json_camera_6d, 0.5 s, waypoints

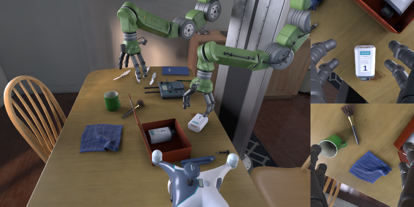R -110 -159 992, 0 84 54, 68 40 -62, 126, tips 18 -74 147, 18 74 147, -18 74 147, -18 -74 147. L 187 25 930, -11 91 41, -79 -33 52, 83, tips 18 50 147, 18 -49 147, -18 -49 147, -18 49 147. Camera 672, 0 -84 -54
{"right": {"position": [-0.110, -0.159, 0.992], "rotation": [0.736, -0.369, 0.568, 0.677, 0.401, -0.617], "gripper": 0.126, "thumb": [0.018, -0.074, 0.147], "index": [0.018, 0.074, 0.147], "middle": [-0.018, 0.074, 0.147], "ring": [-0.018, -0.074, 0.147]}, "left": {"position": [0.187, 0.025, 0.930], "rotation": [-0.605, 0.262, -0.752, -0.788, -0.331, 0.520], "gripper": 0.083, "thumb": [0.018, 0.050, 0.147], "index": [0.018, -0.049, 0.147], "middle": [-0.018, -0.049, 0.147], "ring": [-0.018, 0.049, 0.147]}}

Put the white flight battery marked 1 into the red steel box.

{"right": {"position": [-0.110, -0.158, 0.993], "rotation": [0.736, -0.368, 0.569, 0.677, 0.401, -0.616], "gripper": 0.126, "thumb": [0.018, -0.074, 0.147], "index": [0.018, 0.074, 0.147], "middle": [-0.018, 0.074, 0.147], "ring": [-0.018, -0.074, 0.147]}, "left": {"position": [0.221, 0.059, 1.018], "rotation": [-0.572, 0.238, -0.785, -0.809, -0.322, 0.492], "gripper": 0.083, "thumb": [0.018, 0.050, 0.147], "index": [0.018, -0.049, 0.147], "middle": [-0.018, -0.049, 0.147], "ring": [-0.018, 0.049, 0.147]}}
